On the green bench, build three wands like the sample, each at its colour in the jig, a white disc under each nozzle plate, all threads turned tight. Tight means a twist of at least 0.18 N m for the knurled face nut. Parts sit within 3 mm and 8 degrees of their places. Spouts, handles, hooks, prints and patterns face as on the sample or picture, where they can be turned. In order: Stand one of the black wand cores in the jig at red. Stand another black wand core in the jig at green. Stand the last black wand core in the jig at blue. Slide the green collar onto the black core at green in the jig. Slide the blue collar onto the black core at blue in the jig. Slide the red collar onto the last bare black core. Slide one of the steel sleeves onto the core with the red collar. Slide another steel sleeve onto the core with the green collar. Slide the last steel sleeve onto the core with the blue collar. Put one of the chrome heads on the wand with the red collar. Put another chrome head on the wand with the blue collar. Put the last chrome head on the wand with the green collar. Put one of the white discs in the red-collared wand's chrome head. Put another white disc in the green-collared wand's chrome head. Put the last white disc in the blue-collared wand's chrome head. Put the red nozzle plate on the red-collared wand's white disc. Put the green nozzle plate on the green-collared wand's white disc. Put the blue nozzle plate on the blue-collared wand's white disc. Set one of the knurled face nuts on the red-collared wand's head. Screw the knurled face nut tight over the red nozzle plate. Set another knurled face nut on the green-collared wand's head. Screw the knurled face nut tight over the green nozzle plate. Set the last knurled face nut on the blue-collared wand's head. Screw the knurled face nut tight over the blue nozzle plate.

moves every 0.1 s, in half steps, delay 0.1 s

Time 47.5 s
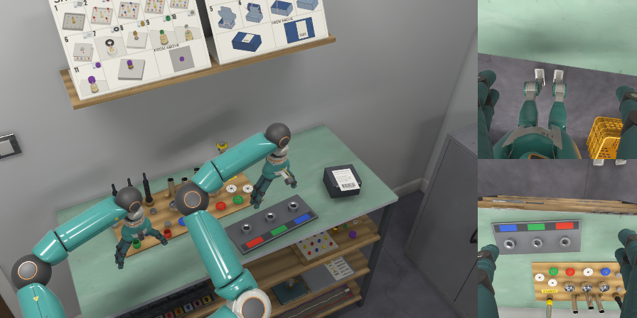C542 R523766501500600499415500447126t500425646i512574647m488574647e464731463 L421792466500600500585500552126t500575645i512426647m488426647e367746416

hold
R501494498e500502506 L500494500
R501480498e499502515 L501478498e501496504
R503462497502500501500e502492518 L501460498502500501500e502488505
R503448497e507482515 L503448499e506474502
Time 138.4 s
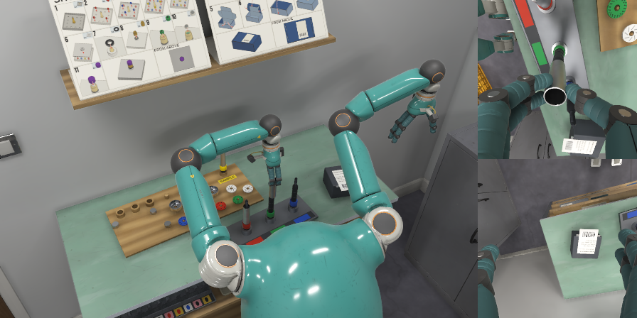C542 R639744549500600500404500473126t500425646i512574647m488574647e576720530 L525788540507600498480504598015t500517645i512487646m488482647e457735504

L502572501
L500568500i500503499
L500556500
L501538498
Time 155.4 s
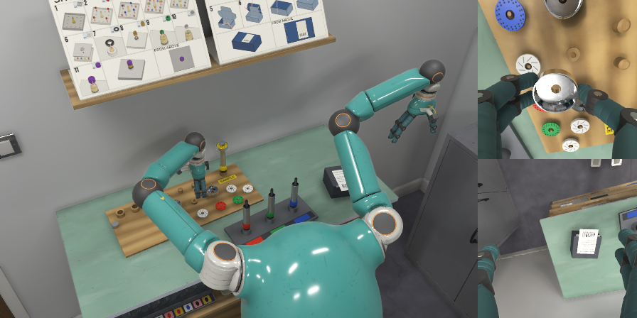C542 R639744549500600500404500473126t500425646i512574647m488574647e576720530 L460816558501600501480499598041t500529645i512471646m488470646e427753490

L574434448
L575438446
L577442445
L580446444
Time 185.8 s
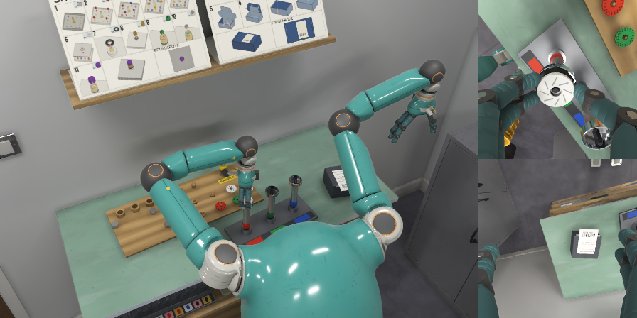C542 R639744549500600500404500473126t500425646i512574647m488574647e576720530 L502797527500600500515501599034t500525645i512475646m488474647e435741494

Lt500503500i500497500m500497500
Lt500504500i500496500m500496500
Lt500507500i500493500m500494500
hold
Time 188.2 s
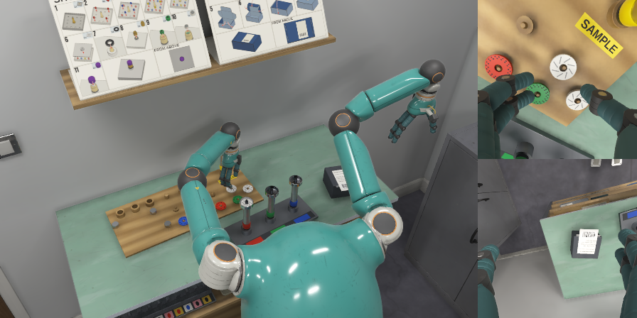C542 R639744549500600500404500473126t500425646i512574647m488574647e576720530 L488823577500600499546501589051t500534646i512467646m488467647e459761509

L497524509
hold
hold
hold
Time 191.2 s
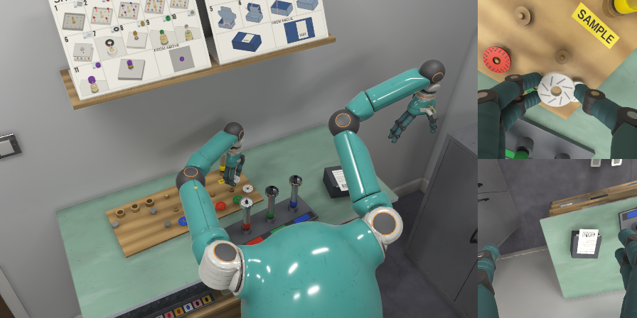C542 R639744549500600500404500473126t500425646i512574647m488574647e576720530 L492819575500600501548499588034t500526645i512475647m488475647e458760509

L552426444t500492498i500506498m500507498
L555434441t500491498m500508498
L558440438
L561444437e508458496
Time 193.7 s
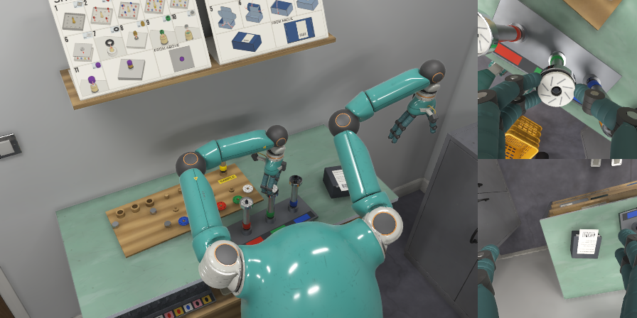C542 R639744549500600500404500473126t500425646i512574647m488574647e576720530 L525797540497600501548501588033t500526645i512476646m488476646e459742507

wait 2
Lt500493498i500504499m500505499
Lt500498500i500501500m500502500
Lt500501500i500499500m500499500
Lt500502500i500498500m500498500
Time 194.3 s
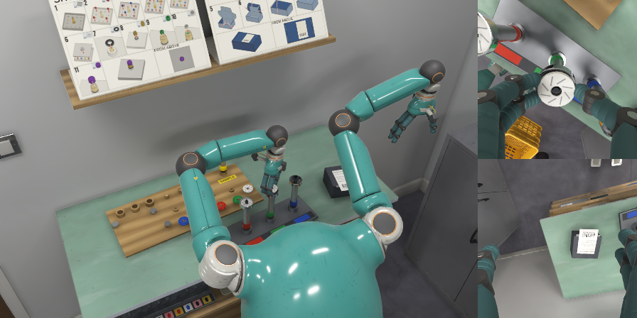C542 R639744549500600500404500473126t500425646i512574647m488574647e576720530 L525797540497600501548501588034t500526646i512475646m488475647e459742507

Lt500503500i500497500m500497500
Lt500504500i500496500m500496500
Lt500507500i500494500m500493500
Li500494500
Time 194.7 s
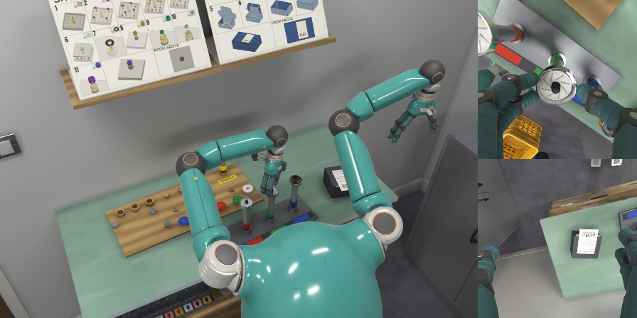C542 R639744549500600500404500473126t500425646i512574647m488574647e576720530 L525797540497600501548501588042t500530646i512471646m488471647e459742507

hold
hold
L499496502
L495476507
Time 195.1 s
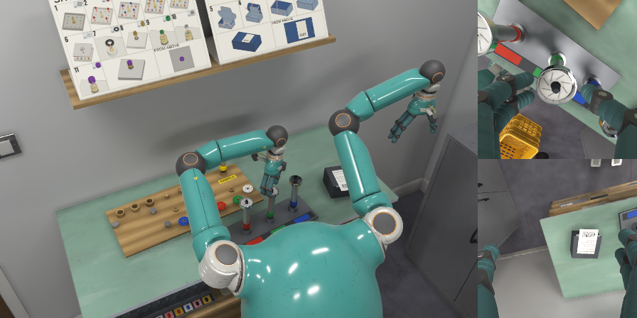C542 R639744549500600500404500473126t500425646i512574647m488574647e576720530 L525797540497600501548501588051t500535646i512467646m488467647e459742507

L489460519500504500500
L476476544500526500500
L464504570499550497500
L458530583499562497500
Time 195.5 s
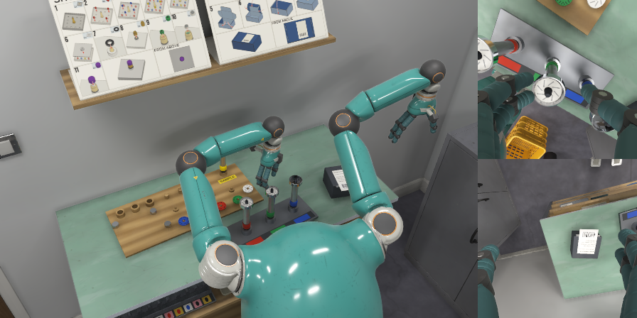C542 R639744549500600500404500473126t500425646i512574647m488574647e576720530 L521792547497600501559501581051t500535646i512466646m488467647e460740507

L458544581501562498500
L460554575500560500500
L462560571500560500500
L466568564501556498500
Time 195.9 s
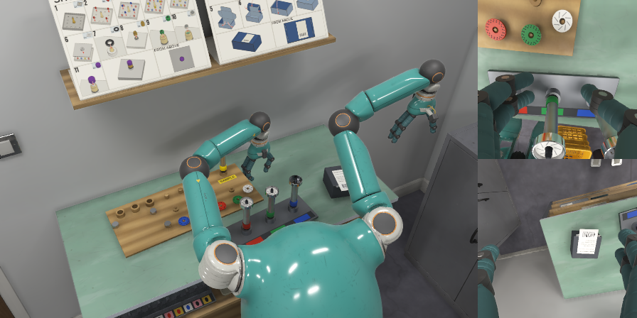C542 R639744549500600500404500473126t500425646i512574647m488574647e576720530 L513800563499600500586501552051t500535646i512466646m488467647e461748509

L469576561501552498500
L474580554500548500500
L478584543502542501500
L485576529502526501500
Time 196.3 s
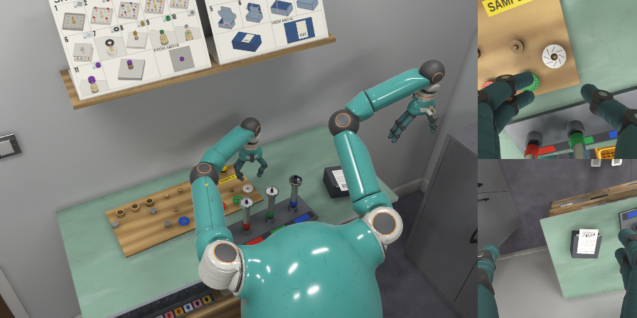C542 R639744549500600500404500473126t500425646i512574647m488574647e576720530 L506818577500600499599500511051t500535646i512466646m488467647e468758512

L492560516
L498534506
L500512500
hold
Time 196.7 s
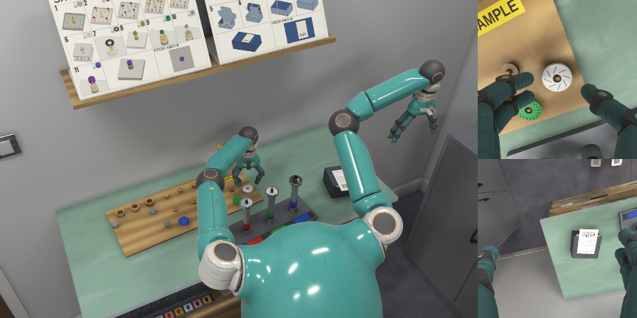C542 R639744549500600500404500473126t500425646i512574647m488574647e576720530 L504829580500600500600500503051t500535646i512466646m488467647e473766513

hold
L500518500
L500534500500502500500
L500540500
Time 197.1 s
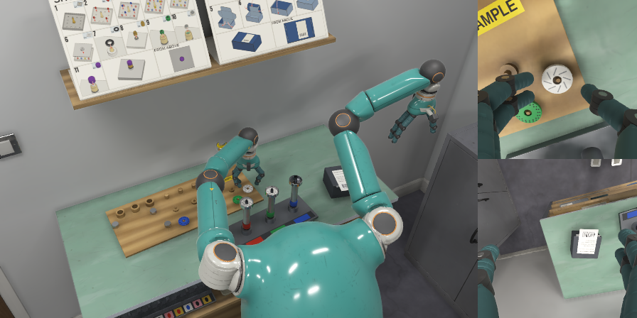C542 R639744549500600500404500473126t500425646i512574647m488574647e576720530 L504832580500600500600500503051t500535646i512466646m488467647e472766512

L500534500
L500522500
L500508500
hold
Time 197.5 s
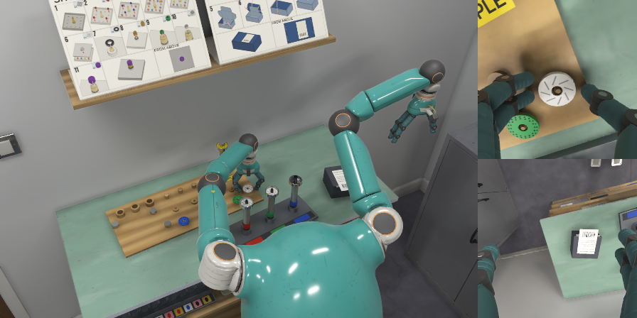C542 R639744549500600500404500473126t500425646i512574647m488574647e576720530 L504838580500600500600500503051t500535646i512466646m488467647e474770512

hold
Lt500496500i500504500m500504500
Lt500495500m500505500
Lt500495500i500505500m500505500
Lt500495500i500505500m500505500
Lt500495500i500505500m500506500
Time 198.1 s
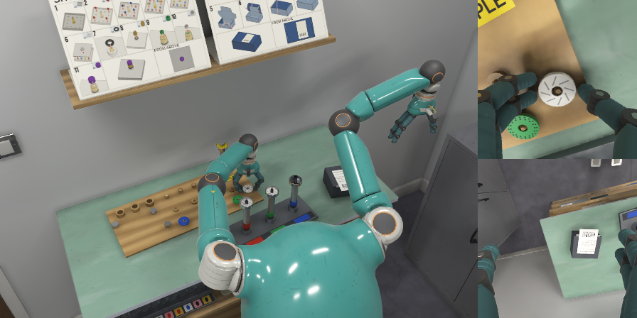C542 R639744549500600500404500473126t500425646i512574647m488574647e576720530 L504838580500600500600500503044t500531646i512470646m488470647e474770512

Lt500494500i500504500m500506500
Lt500499500i500504500m500506500
Lt500498499i500501500m500501499
Lt500495498i500502499m500503498
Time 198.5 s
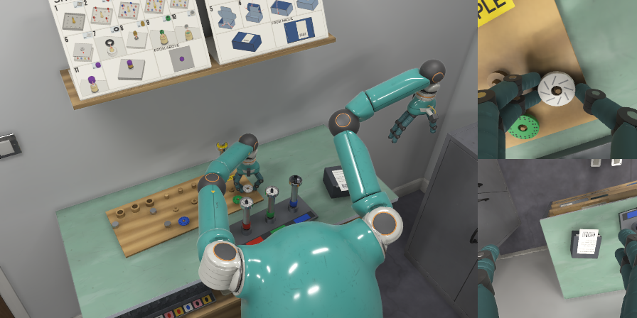C542 R639744549500600500404500473126t500425646i512574647m488574647e576720530 L504838580500600500600500503036t500528646i512474647m488475647e474770512

Lt500490497i500504499m500505498
L500496500t500489497i500506498m500507498
L500482500i500506499
L503464499t500491498
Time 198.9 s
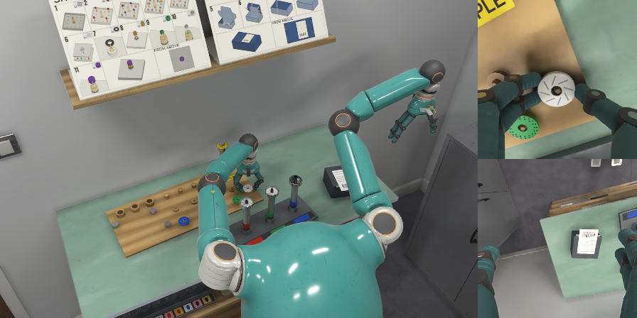C542 R639744549500600500404500473126t500425646i512574647m488574647e576720530 L504838580500600500600500503034t500526645i512474646m488475646e473770512

L513442492
L530426483
L541418474
L551416470
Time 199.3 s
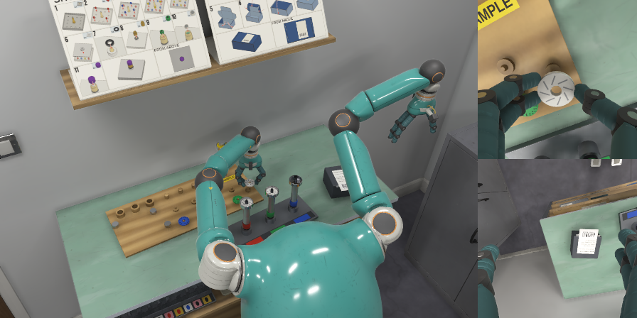C542 R639744549500600500404500473126t500425646i512574647m488574647e576720530 L507826578500600500600500503034t500526645i512474646m488475646e471764512

L556418467
L562420465
L563424461
L568428459
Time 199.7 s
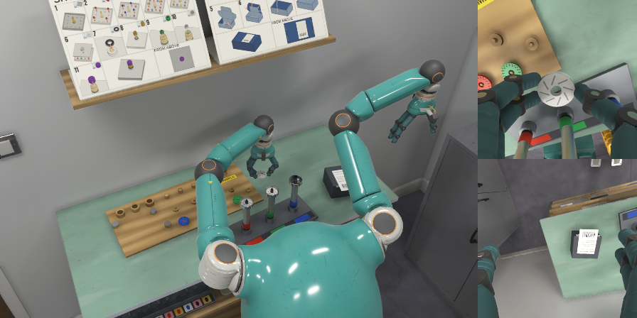C542 R639744549500600500404500473126t500425646i512574647m488574647e576720530 L517810572500600500600500503034t500526645i512474646m488475646e473754512

L570434459
L572438458
L578450454
L578470454
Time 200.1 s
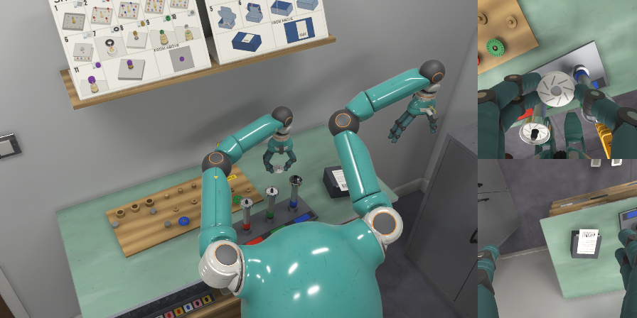C542 R639744549500600500404500473126t500425646i512574647m488574647e576720530 L534793562500600500600500503034t500526645i512474646m488475646e480745512

L560504462
L535532479
L513532492
hold
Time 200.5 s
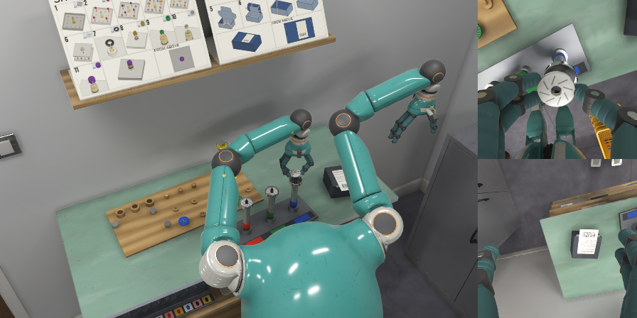C542 R639744549500600500404500473126t500425646i512574647m488574647e576720530 L547793554500600500600500503034t500526645i512474646m488475646e486744512

L500500500
hold
hold
L500506500504500501500
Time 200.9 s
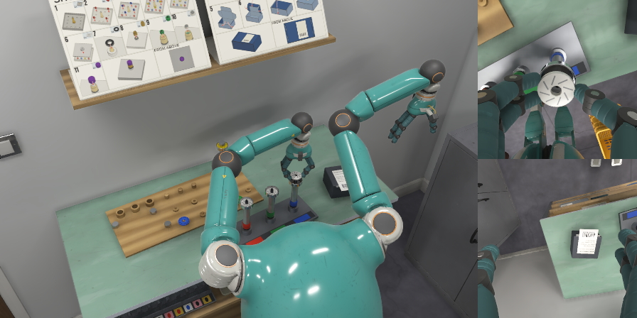C542 R639744549500600500404500473126t500425646i512574647m488574647e576720530 L548794554500600500600500503034t500526645i512474646m488475646e486745512

L500510500508500503500
L500510500
L500510500
L500512500
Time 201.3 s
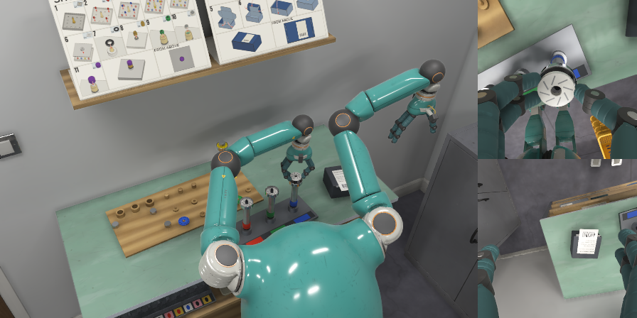C542 R639744549500600500404500473126t500425646i512574647m488574647e576720530 L548796554499600503600501503034t500526645i512474646m488475646e486745512

L500510500i500507498m500507499
L500506500
hold
L500500500
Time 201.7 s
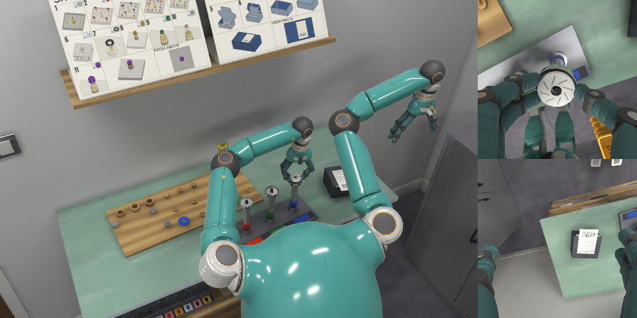C542 R639744549500600500404500473126t500425646i512574647m488574647e576720530 L547797554499600503600501503034t500526645i512475646m488475646e485746512

hold
hold
hold
hold
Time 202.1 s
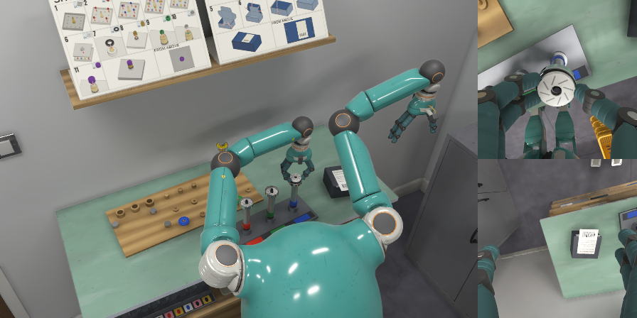C542 R639744549500600500404500473126t500425646i512574647m488574647e576720530 L547797554499600503600501503034t500526645i512475646m488475647e485746512

hold
Lt500494499i500505499m500505499
Lt500498500i500502500m500502500
Lt500501500i500499500m500499500
Lt500502500i500498500m500498500
Lt500503500i500496500m500496500
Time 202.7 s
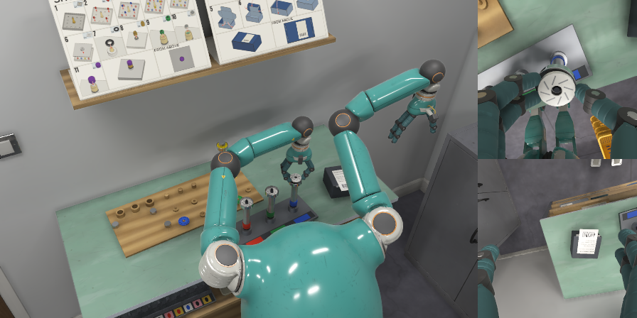C542 R639744549500600500404500473126t500425646i512574647m488574647e576720530 L547797554499600503600501503036t500527646i512474647m488475647e485746512

Lt500504500i500496500m500495500
Lt500505500i500495500m500492500
Li500496500m500494500
Lt500503500i500497500m500497500
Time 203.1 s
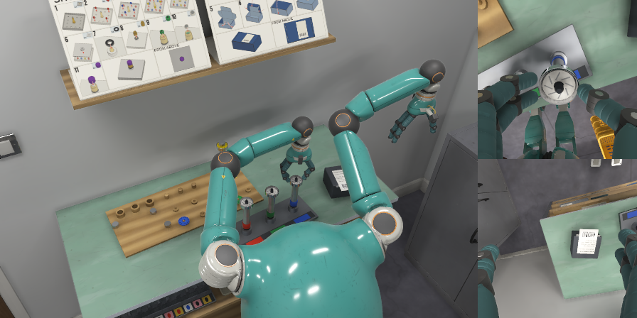C542 R639744549500600500404500473126t500425646i512574647m488574647e576720530 L547797554499600503600501503043t500531646i512470647m488471647e485746512

hold
L498496499
L487476502
L468460501
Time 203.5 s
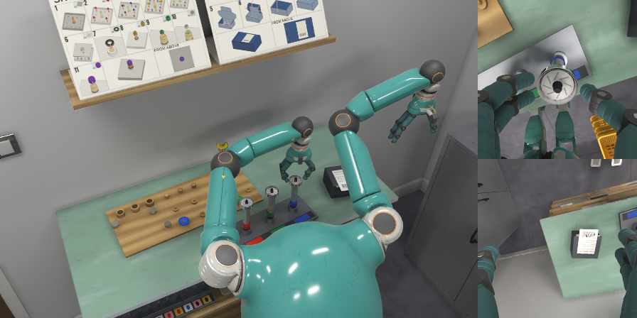C542 R639744549500600500404500473126t500425646i512574647m488574647e576720530 L547797554499600503600501503050t500534646i512467646m488467647e485746512

L433472503500502500500
L403496503498506499500
L390516505498508499500
L392526504498508499500
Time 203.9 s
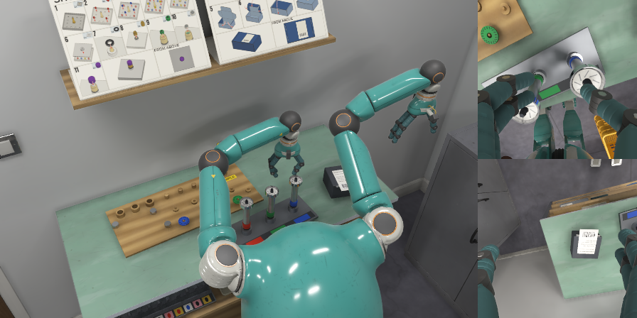C542 R639744549500600500404500473126t500425646i512574647m488574647e576720530 L534792554499600503600501501050t500534646i512467646m488467647e473744511

L392536504497508501500
L395542503497508501500
L399548504498508499500
L401552505498508499500
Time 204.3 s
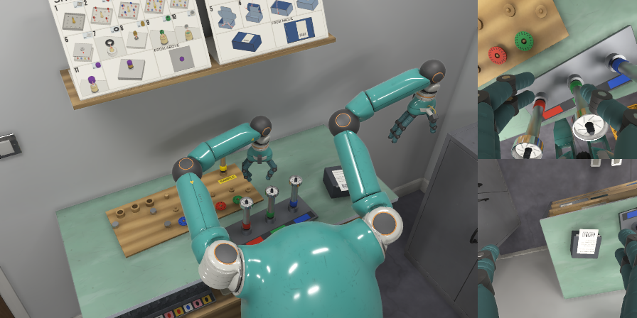C542 R639744549500600500404500473126t500425646i512574647m488574647e576720530 L513798555499600502600501495050t500534646i512467646m488467647e454749507

L403558503498508499500
L408564503498508499500
L416572504498506499500
L427578503500506500500
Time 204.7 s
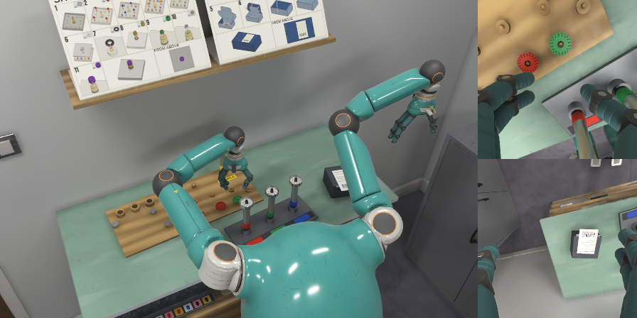C542 R639744549500600500404500473126t500425646i512574647m488574647e576720530 L490812556500600501599500488050t500534646i512467646m488467647e439756500

L448578503
L470566500
L487538500
L497512501500500500500
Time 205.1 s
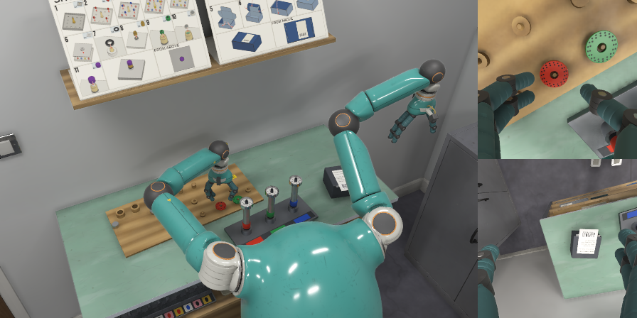C542 R639744549500600500404500473126t500425646i512574647m488574647e576720530 L478828557500600501599500486050t500534646i512467646m488467647e433764496

hold
hold
L500516500
L500534500
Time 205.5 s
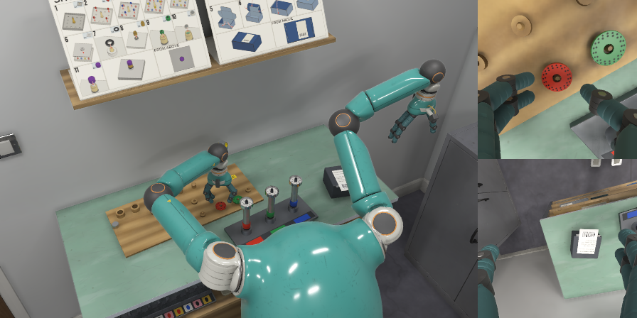C542 R639744549500600500404500473126t500425646i512574647m488574647e576720530 L477829557500600501599500486050t500534646i512467646m488467647e433765496

L500540500
L500534500
L501522498
hold
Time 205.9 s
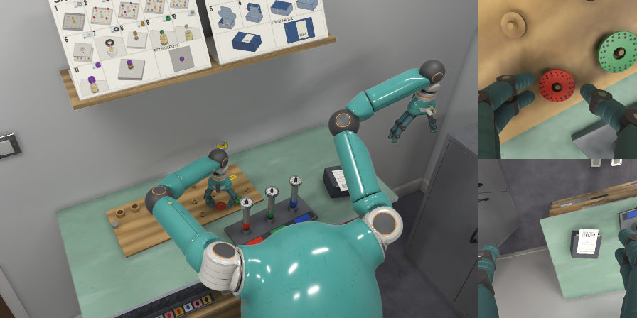C542 R639744549500600500404500473126t500425646i512574647m488574647e576720530 L477836557500600500599500486050t500534646i512467646m488467647e434769496

hold
hold
Lt500494500i500505500m500505500
hold
Lt500494500i500505500m500505500
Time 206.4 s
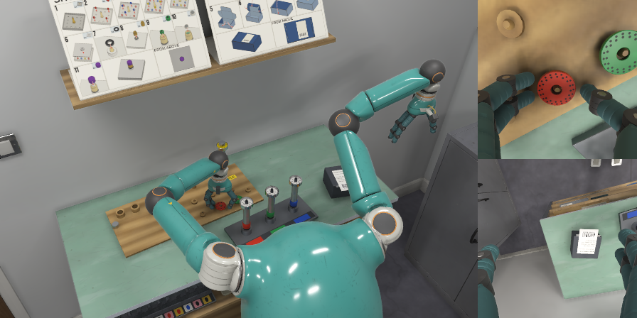C542 R639744549500600500404500473126t500425646i512574647m488574647e576720530 L477838557500600501599500486049t500533646i512468646m488468647e434769496

Lt500494500i500505500m500505500
Lt500494500i500505500m500505500
Lt500499500i500501500m500505500
Lt500497499i500501500m500502500
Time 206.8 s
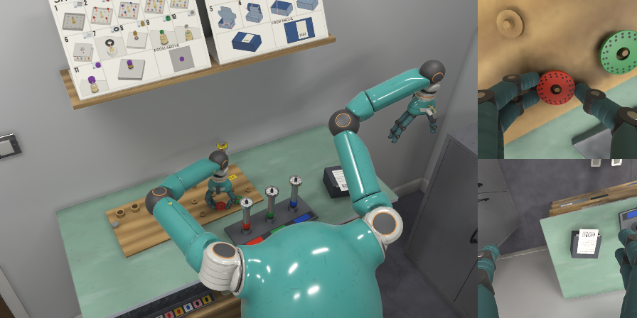C542 R639744549500600500404500473126t500425646i512574647m488574647e576720530 L477838557500600501599500486037t500527646i512473647m488473647e434769496

Lt500493498i500504499m500503499
Lt500490497i500506498m500505498
Lt500492498i500505499
L500490500t500493498
